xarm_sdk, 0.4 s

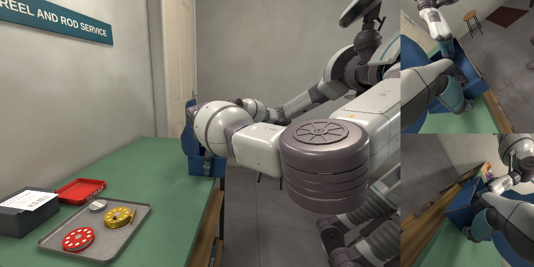R 679 -93 861, 48 2 -88, -6 100 0, 5, tips 22 45 152, 30 70 153, 6 70 152. L 667 102 846, 4 16 -99, -1 99 16, 39, tips 21 -27 153, 30 -84 153, 6 -88 154. Base. Camera 518 856 1211, 23 -94 -27, -97 -23 -1
right.set_servo_cartesian([679.0, -92.7, 861.1, -179.7, 28.6, -176.7])
right.set_gripper_position(33)
right.move_thumb(22.3, 45.3, 151.8)
right.move_index(29.7, 70.5, 152.6)
right.move_middle(5.9, 70.3, 151.9)
left.set_servo_cartesian([667.0, 101.8, 846.1, 170.9, 2.4, 179.9])
left.set_gripper_position(276)
left.move_thumb(21.5, -26.9, 153.0)
left.move_index(29.6, -83.6, 152.9)
left.move_middle(5.9, -88.5, 154.0)
base.move(0.0, 0.0, 0.0)

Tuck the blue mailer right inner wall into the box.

right.set_servo_cartesian([678.9, -91.2, 861.4, -179.8, 28.5, -176.7])
right.set_gripper_position(0)
right.move_thumb(21.4, 51.8, 150.6)
right.move_index(29.8, 68.1, 152.8)
right.move_middle(5.8, 68.3, 150.9)
left.set_servo_cartesian([669.0, 100.3, 912.1, 170.3, 3.0, 180.3])
left.set_gripper_position(359)
left.move_thumb(21.6, -24.0, 153.6)
left.move_index(29.6, -93.9, 154.5)
left.move_middle(5.8, -93.1, 154.4)
base.move(0.0, -0.1, 0.0)
